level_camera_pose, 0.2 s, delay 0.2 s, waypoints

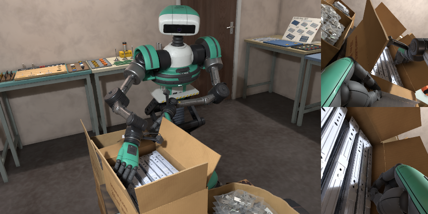R -162 599 731, -44 86 -26, 21 -18 -96, 0, tips 19 59 115, 19 66 127, 6 43 73, -10 40 65, -21 38 58. L -71 560 1017, -80 21 -56, -59 -11 80, 0, tips 15 -43 124, 17 -52 126, 7 -45 63, -10 -43 56, -22 -42 51. Base. Camera 1483, -2 40 92, 100 5 0
R459650433456586474521482404000t500500500i500500500m500500500r500500500l500500500 L482640504420521444441489580000t500500500i500500500m500500500r500500500l500500500 B500500500

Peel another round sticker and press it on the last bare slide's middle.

R459652432461579452519456412000t500503498i500498500m500500499 Lt503476488i505526487r500501501l501501502
